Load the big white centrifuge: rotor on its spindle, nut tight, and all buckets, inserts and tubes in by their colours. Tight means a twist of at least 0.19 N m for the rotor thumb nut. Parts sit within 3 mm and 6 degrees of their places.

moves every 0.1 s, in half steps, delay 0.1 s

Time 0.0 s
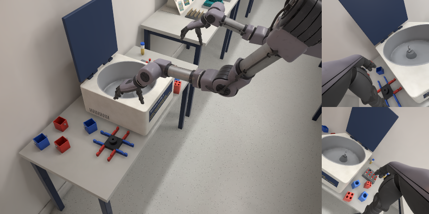C546 R550699575500600500411500545096t515488623i526605624m505606625r484606622l460602603e638658518 L472717472500600500589500455096t515512623i526395624m505394625r484394622l460398603e565651428

hold
R501488502 L498490494
R502468503 L497476485502502499500
R505440508 L493454471
R506416513 L490434459502504499500
R507396514 L490418452
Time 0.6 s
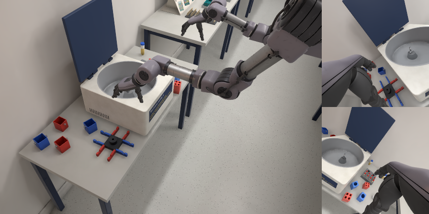C546 R551687577500600500411500545096t515488623i526605624m505606625r484606622l460602603e639657523 L471707466500600501589500454096t515512623i526395624m505394625r484394622l460398603e566653424

R507382514 L488406446498502501500
R508378516 L486402442496504501500
R508380516 L486402442497504499500
R508376516 L485398441500504500500
R509378518 L488400441500506500500
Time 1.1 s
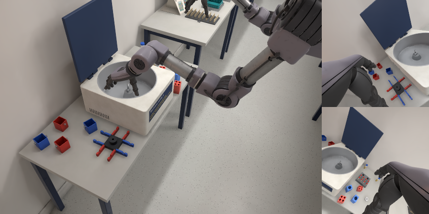C546 R553654581500600500411500545096t515488623i526605624m505606625r484606622l460602603e638648541 L467680451499600500587501451096t515512623i526395624m505394625r484394622l460398603e562654415

R509380518 L488402441499506498500
R508376516 L485400441499504498500
R507384514 L484406443501504497500
R508394516 L488414448
R508410512 L490428456500502500500
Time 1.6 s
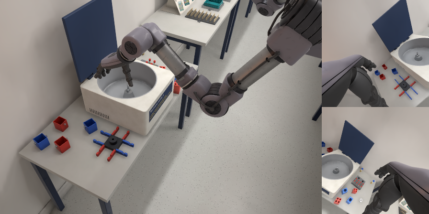C546 R555624585500600500411500545096t515488623i526605624m505606625r484606622l460602603e634635557 L464657436500600500585500447096t515512623i526395624m505394625r484394622l460398603e551652404

R505434508 L492448469
R503464505 L496472483
hold
L501500497
hold
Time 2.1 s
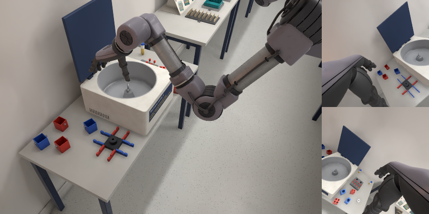C546 R557612587500600500411500545096t515488623i526605624m505606625r484606622l460602603e629626564 L463647431500600500584500446096t515512623i526395624m505394625r484394622l460398603e543648396

hold
hold
B501499499
B506492491
B515479478
B524467466
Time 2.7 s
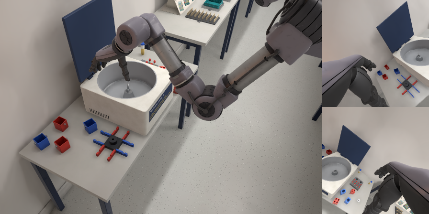C546 R559613590500600500411500546096t515488623i526605624m505606625r484606622l460602603e632626568 L463647436500600500583500445096t515512623i526395624m505394625r484394622l460398603e541648403

B529459459
B529459458
R500500500 B525464463
B518475473
B508489488
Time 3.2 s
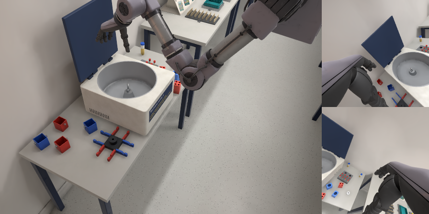C546 R577612621500600500418500558096t515488623i526605624m505606625r484606622l460602603e645626588 L461647482500600500575500434096t515512623i526395624m505394625r484394622l460398603e535648435

hold
hold
L500500500
hold
hold
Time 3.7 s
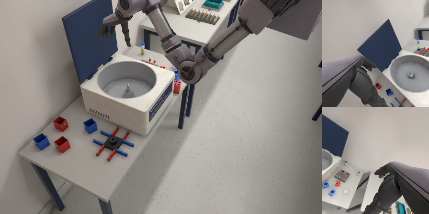C546 R580612625500600500420500560096t515488623i526605624m505606625r484606622l460602603e648626590 L461647488500600500574500433096t515512623i526395624m505394625r484394622l460398603e534648440

hold
R500502500 L500502500
R500508500e500508500 L500508500e500508500
R500518500e500518500 L500518500e500518500
R500524500e499526501 L500524500e499526501
R500530500e499530501 L500530500e499532501
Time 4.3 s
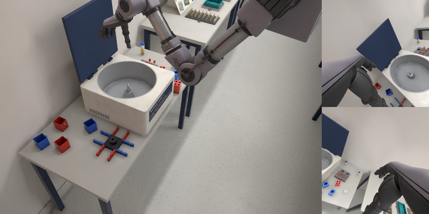C546 R580616626500600500420500560096t515488623i526605624m505606625r484606622l460602603e648630590 L461651488500600500574500433096t515512623i526395624m505394625r484394622l460398603e534651440

R500536500e500536500 L500536500e500538500
R500544500e503542500 L500544500e501542499
R500550500e506544497 L500550500e504544499
R500550500e506544497 L500550500e504544499
R500542500e501540499 L500542500e501540499
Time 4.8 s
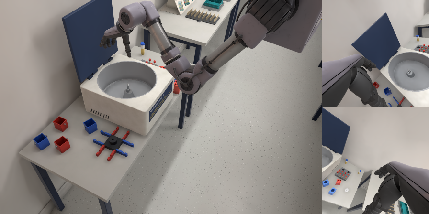C546 R580627626500600500420500560096t515488623i526605624m505606625r484606622l460602603e648639590 L461662488500600500574500433096t515512623i526395624m505394625r484394622l460398603e534660440

R500538500e500540500 L500538500e500540500
R500542500e501542499 L500542500e500542500
R500544500e501542499 L500544500e500542500
R500538500e500540500 L500538500e500540500
R500540500e500540500 L500540500e500540500
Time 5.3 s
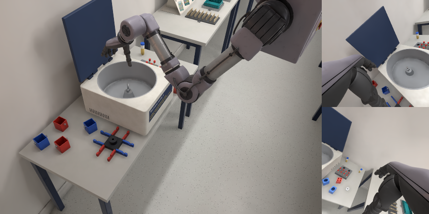C546 R580640626500600500420500560096t515488623i526605624m505606625r484606622l460602603e649653590 L461674488500600500574500433096t515512623i526395624m505394625r484394622l460398603e535674439

R500538500e500540500 L500538500e500540500
R500538500e499540501 L500538500e499540501
R500540500e500542500 L500540500e500540500
R500542500e500540500 L500540500e500540500
R500540500e500540500 L501540499e500540500
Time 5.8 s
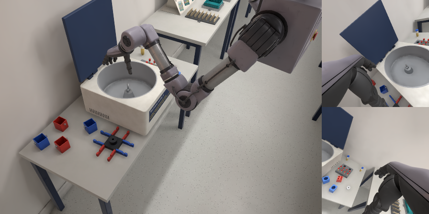C546 R580651626500600500420500560096t515488623i526605624m505606625r484606622l460602603e649664590 L461685488500600500574500433096t515512623i526395624m505394625r484394622l460398603e535685439

R500538500e499538501 L500538500e500540500
R500540500e500540500 L500542500e500540500
R500540500e500540500 L500540500e500540500
R500540500e500540500 L500540500e500540500
R500538500e499538501 L500536500e499538501
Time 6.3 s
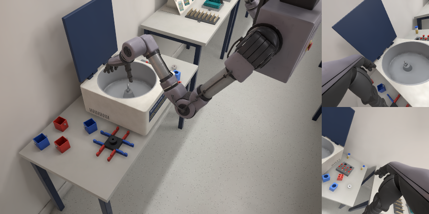C546 R580662626500600500420500560096t515488623i526605624m505606625r484606622l460602603e649675590 L461696488500600500574500433096t515512623i526395624m505394625r484394622l460398603e535696439

R500542500e500542500 L500540500e500540500
R500540500e500540500 L500540500e500540500
R500540500e500540500 L500542500e500540500
R500538500e499540501 L500540500e500540500
R500540500e499540501 L500540500e500540500
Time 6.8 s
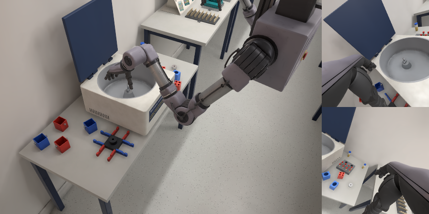C546 R580673626500600500420500560096t515488623i526605624m505606625r484606622l460602603e649686590 L461708488500600500574500433096t515512623i526395624m505394625r484394622l460398603e535707439

R500540500e500540500 L500538500e500540500
R500538500e500540500 L500538500e500538500
R500542500e500540500 L500542500e500540500
R500540500e500540500 L500542500e500540500
R500540500e500540500 L500540500e500540500
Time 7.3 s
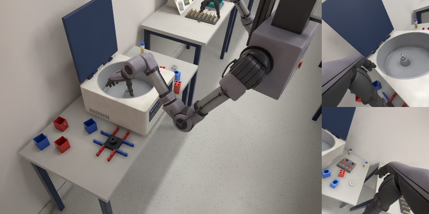C546 R580683626500600500420500560096t515488623i526605624m505606625r484606622l460602603e649695590 L461717488500600500574500433096t515512623i526395624m505394625r484394622l460398603e535716439

R500540500e500540500 L500538500e500540500
R500540500e500540500 L500538500e500540500
R500538500e500540500 L500540500e500540500
R500534500e497538503 L500536500e497538500
R500530500e493536504 L500530500e494538503
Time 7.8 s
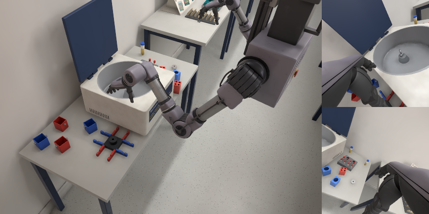C546 R580693626500600500420500560096t515488623i526605624m505606625r484606622l460602603e649705590 L461728488500600500574500433096t515512623i526395624m505394625r484394622l460398603e535727439

R500522500e493528504 L499520499e494528503
R500512500e496516501 L499512499e497516500
R500506500 L500506500
hold
hold
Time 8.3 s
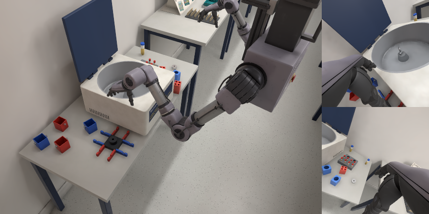C546 R580697626500600500420500560096t515488623i526605624m505606625r484606622l460602603e647712591 L461732488500600500574500433096t515512623i526395624m505394625r484394622l460398603e534733440

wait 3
Lr500505501
Lr502528499l503515506
Lr505560477l510546501
Lr504559452l513563477
Lr502535451l509547453
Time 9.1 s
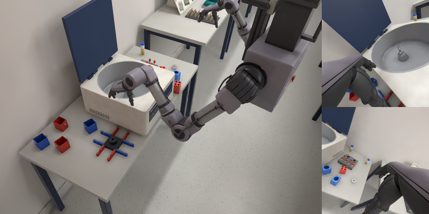C546 R580697626500600500420500560096t515488623i526605624m505606625r484606622l460602603e648712591 L461732488500600500574500433096t515512623i526395624m505394625r487425620l464416609e534733440

Lr500509466
hold
Lr500500494l500500494
L497506497t500497501i500502501m500503500l500500496
L490518487t500494501i499506501m500506500
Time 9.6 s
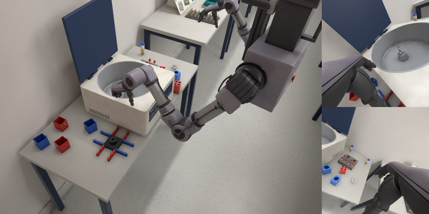C546 R580697626500600500420500560096t515488623i526605624m505606625r484606622l460602603e648712591 L461732488500600500574500433096t515512623i526395624m505394625r489460567l473463562e534733440

L481534474500502500500t500491501i499509501m500509500l500499498
L471554458t500490501i499510500m500511500
L465570448500504500500t500490500i499510500m500511500
L462582442500506500500t500496500i500501500m500501500
L461590441t500482501i500507501m500507500r500500498l500500499
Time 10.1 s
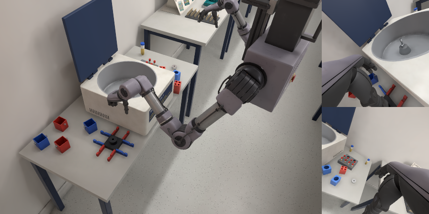C546 R580698625500600500420500560096t515488623i526605624m505606625r484606622l460602603e648712591 L454746478500600500572500431075t515499625i525409626m505408625r489460566l473462559e533733422

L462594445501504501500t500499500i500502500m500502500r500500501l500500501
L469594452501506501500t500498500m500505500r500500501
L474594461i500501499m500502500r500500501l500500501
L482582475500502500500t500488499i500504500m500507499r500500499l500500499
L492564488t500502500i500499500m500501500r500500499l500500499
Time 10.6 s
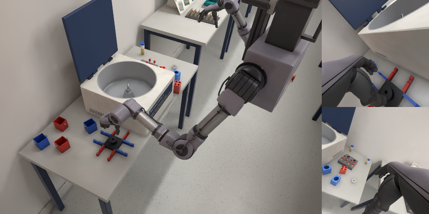C546 R580698625500600500420500560096t515488623i526605624m505606625r484606622l460602603e648712591 L445772465500600500569500428067t515494625i524412625m505412625r489460566l473462560e534732415

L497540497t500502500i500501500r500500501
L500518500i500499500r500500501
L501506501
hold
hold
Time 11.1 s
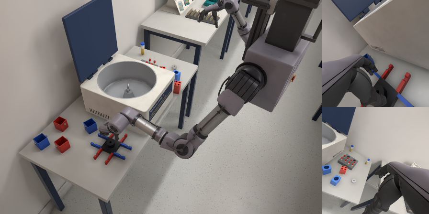C546 R580698626500600500420500560096t515488623i526605624m505606625r484606622l460602603e648712590 L444779464500600500569500428066t515494625i524412626m505413625r489460566l473462559e535733416

hold
L497508491t500499500i500502500m500503500
L493516484499500501500t500497500i500504500m500505500
L493528484m500505500
L496536490i500504500m500505500
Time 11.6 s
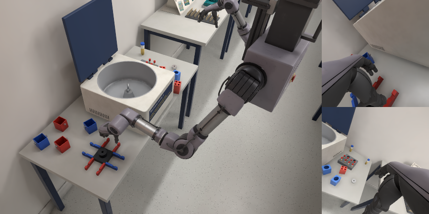C546 R580698626500600500420500560096t515488623i526605624m505606625r484606622l460602603e648712591 L444781462500600500569500428063t515493625i524414626m505415625r489460566l473462559e535732415

L499534496t500497500i500504500m500505500
L500528497i500504500m500505500
L500516500t500497500i500505500m500505500
Lt500497500i500505500m500505500
Lt500496500i500505500m500505500
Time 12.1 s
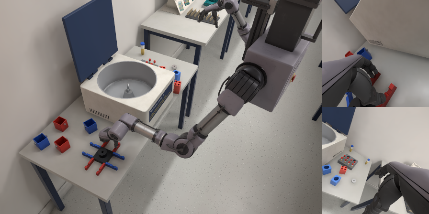C546 R580698626500600500420500560096t515488623i526605624m505606625r484606622l460602603e648712591 L443789461500600500569500428053t515489625i523420626m505423625r489460566l473462559e535733417

Lt500496500i499506500m500505500
Lt500496500i499506500m500505500
Lt500495500i499506500m500505500
L499500499500498500500t500495500i499506500m500505500
Lt500495500i499506500m500505500
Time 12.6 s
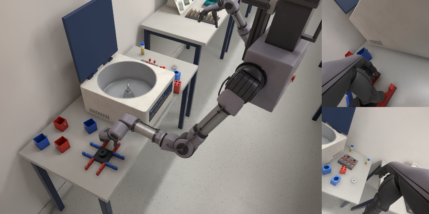C546 R580698626500600500420500560096t515488623i526605624m505606625r484606622l460602603e648712591 L443789461500600499569500428037t515483625i523430626m505431625r489460566l473462559e535733417

L500500500t500494500i499506500m500505500
Lt500494500i499506500m500505500
Lt500494500i499506500m500505500
Lt500494500i499507500m500505500
Lt500493500i499507500m500505500
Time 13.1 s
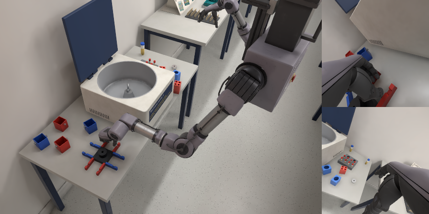C546 R580698626500600500420500560096t515488623i526605624m505606625r484606622l460602603e648712591 L443789461500600499570500428020t515474625i522439626m505439625r489460566l473462559e535733417

Lt500493500i499507500m500505500
Lt500493500i499507500m500506500
Lt500493499m500506499
L500496500t500498499i500496499m500497499
L500480500t500503500i501490499m500491500
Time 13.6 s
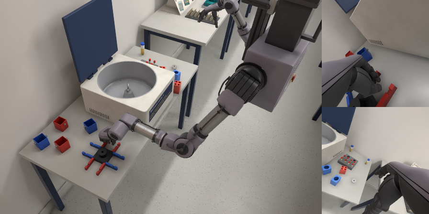C546 R580698626500600500420500560096t515488623i526605624m505606625r484606622l460602603e648712591 L443789461500600499570500428003t515465625i521448626m505446625r489460566l473462559e535733417

L499460496t500508500i501485500m500487500
L487444474t500511500i501486500m500488500
L472438447t500512500i501488500m500489500
L461460424501502499500t500512500i501489500m500489501
L457490417t500512500i501489500m500489500
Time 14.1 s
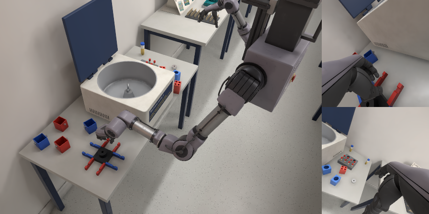C546 R580697626500600500420500560096t515488623i526605624m505606625r484606622l460602603e648712591 L440777455500600499570500428028t515474624i522431625m505432625r489460566l473462559e532729410

L472518444t500512500i501489500m500489500
L489532477t500510500i501491500m500490500
L500526497
L500510500m500497500
Li500499500
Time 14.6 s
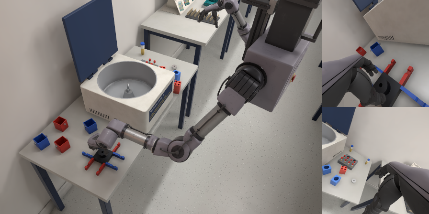C546 R580698626500600500420500560096t515488623i526605624m505606625r484606622l460602603e648712591 L434781443500600500569500427059t515490624i524416625m505416625r489460566l473462559e528724406

L499500499
hold
hold
hold
L500512500t500498500i500501500m500502500
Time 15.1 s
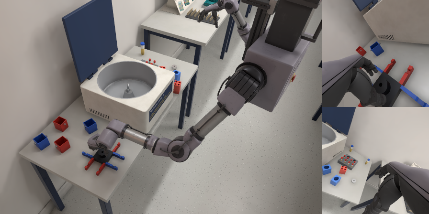C546 R580698626500600500420500560096t515488623i526605624m505606625r484606622l460602603e648712591 L434781443500600500569500428061t515491624i524416625m505415625r489460566l473462559e528724406

L501524501t500495500i500505500m500505500
L500530503
L500530503t500495500i500505500m500505500
L500524500t500496500i500505500m500505500
L501516499t500496500i500505500m500505500
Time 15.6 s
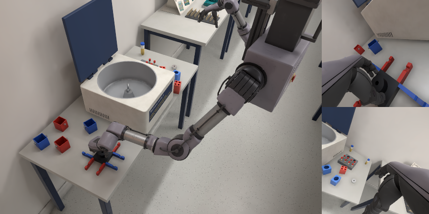C546 R580698626500600500420500560096t515488623i526605624m505606625r484606622l460602603e648712590 L434787443500600500569500428050t515486624i523421626m505421625r489460566l473462559e527725409

L500508500t500496500i500505500m500505500
Lt500496500i499505500m500505500
Lt500496500i499505500m500505500
Lt500501500i499505500m500505500
Li499506500m500505500
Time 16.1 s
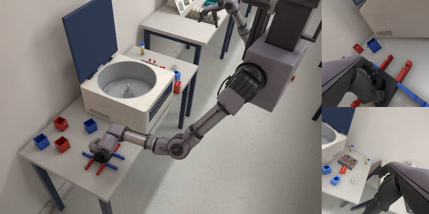C546 R580698626500600500420500560096t515488623i526605624m505606625r484606622l460602603e648712590 L434789443500600500569500428039t515482625i523428626m505428625r489460566l473462559e527725410

Lt500490499i500505499m500504499r500500499
Lt502470492i499512496m500511495r500500497l500500498
Lt504454482i498520493m500519491
Lt505452479i498523492m500521490r500500497l500500497
L500500500t505453479i498526491m500524490r500500497
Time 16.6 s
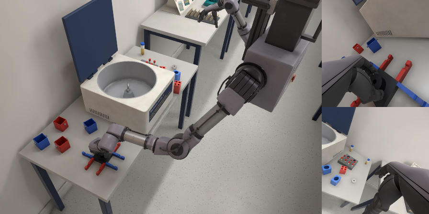C546 R580698625500600500420500560096t515488623i526605624m505606625r484606622l460602603e648712591 L434789443500600500569500428034t515479624i523430625m505430625r489460564l473462558e527725410

L500492500r500500497l500500498
L500478500r500500497l500500498
L497456500t506454479r500500497l500500498
L494432500
L493410501m500524489r500499497l500499498
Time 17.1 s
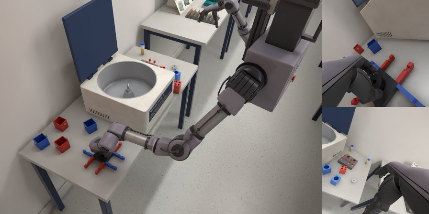C546 R580698626500600500420500560096t515488623i526605624m505606625r484606622l460602603e648712591 L435783443500600500569500428034t513479624i523430625m505430625r489460559l473462554e528724406

L496400504
L500392511
L501392524t509453479r500499499l500499498
L505392540
L506398553
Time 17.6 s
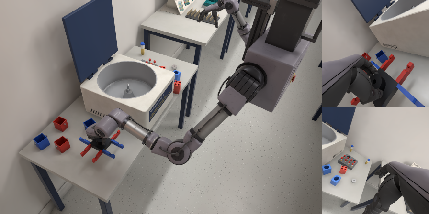C546 R580698625500600500420500560096t515488623i526605624m505606625r484606622l460602603e648712591 L435757447500600500569500428034t513479624i523430625m505430625r488458557l473461552e525719400

L507408565
L508420575501502501500
L510428584
L513434592
L514444597
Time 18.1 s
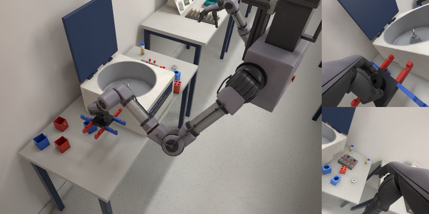C546 R580698625500600500420500560096t515488623i526605624m505606625r484606622l460602603e648712590 L438737464499600500568501427034t514479624i523430625m505430625r488458556l472461551e520720413

L513452601
L514460602
L514466602499502499500
L514474605
L515480607
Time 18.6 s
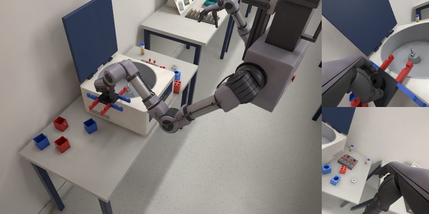C546 R580698625500600500420500560096t515488623i526605624m505606625r484606622l460602603e647712590 L442725494500600500568500427034t515479624i523430625m505430625r488458556l472461551e520719451

L517486605
L515492609
L514498608
L514506605
L515516604501502501500
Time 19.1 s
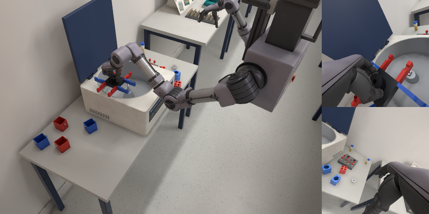C546 R580698626500600500420500560096t515488623i526605624m505606625r484606622l460602603e647712590 L446724521500600500568500427034t515479624i523430625m505430625r488458556l472461551e525713471

L516526598
L512534585t508453478r500499499l500499500
L508542570
L504540545
L504536524
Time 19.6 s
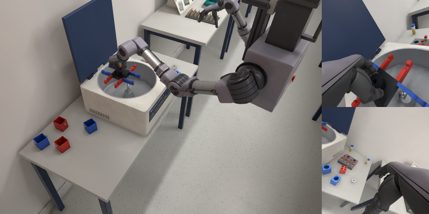C546 R580698626500600500420500560096t515488623i526605624m505606625r484606622l460602603e648712590 L450733546500600500567500426034t516479624i523430625m505431625r488457556l472460551e530706485

L500530511
L497524506
L497514503
hold
L497498500
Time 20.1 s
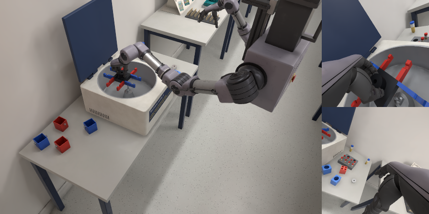C546 R580698625500600500420500560096t515488623i526605624m505606625r484606622l460602603e648712590 L451742549500600500567500426033t516479624i523430625m505431625r488457555l472460551e532706486

hold
hold
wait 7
L497492500
hold
hold
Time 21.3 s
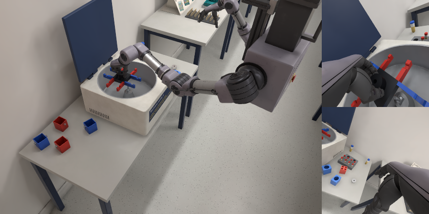C546 R580698625500600500420500560096t515488623i526605624m505606625r484606622l460602603e648712591 L451742549500600500567500426033t516479624i523430625m505431625r488457555l472460551e532706486

Lt505453479
hold
hold
L506494497
L517494492
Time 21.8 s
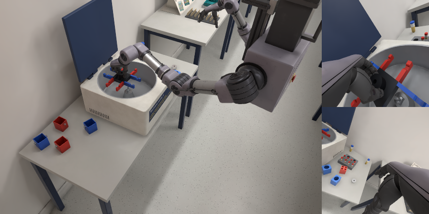C546 R580698625500600500420500560096t515488623i526605624m505606625r484606622l460602603e648712591 L451742549500600500567500426033t515479624i523430625m505431625r488457555l472460551e532706486

L527496488499500499500
L529498487
L523500489
L516502491
L510508493
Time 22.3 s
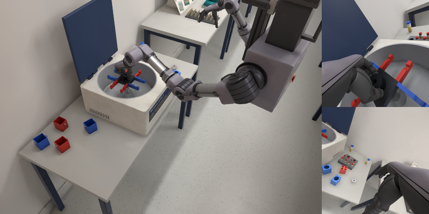C546 R580698625500600500420500560096t515488623i526605624m505606625r484606622l460602603e648712591 L458743546500600500567500426033t515479624i523430625m505431625r488457555l472460551e537713485

L504512499
L501516501
L499518501
L497520500
L497520500
